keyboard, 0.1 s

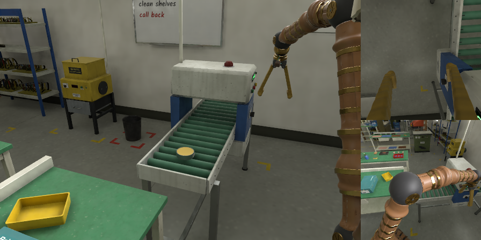R 542 486 1470, 5 98 17, -95 0 30, 140. Camera 780, 0 40 92, 100 1 0

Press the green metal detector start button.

> d13 f4 w18 e1
